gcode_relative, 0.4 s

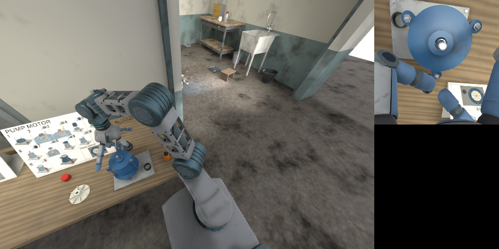R 477 330 169, -5 4 -100, 61 79 0, 12, tips 0 -15 127, 125 0 137, 0 16 127, -125 0 138. Base. Camera 13 132 733, 62 -27 -74, -39 -92 0

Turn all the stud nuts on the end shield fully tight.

G91 G1 X-65.0 Y-39.4 Z9.0 A1.3 B-0.3 C-36.0 S12.3
